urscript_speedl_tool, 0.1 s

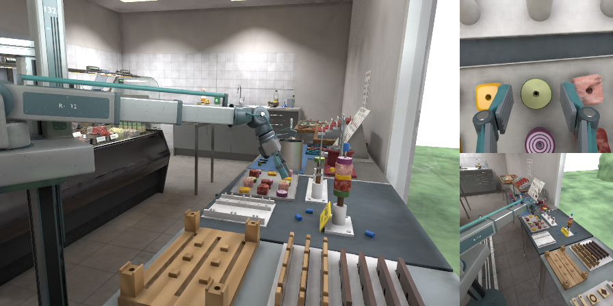R 212 293 1105, 48 87 -14, -30 0 -96, 51. Base. Camera 1167, 1 20 98, 100 -3 0

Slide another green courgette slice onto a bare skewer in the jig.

speedl(in_tool([-0.030, 0.000, 0.049, 0.00, 0.00, 0.00]), a=5)
rq_move(119)
set_base([0.000, 0.000, 0.00])
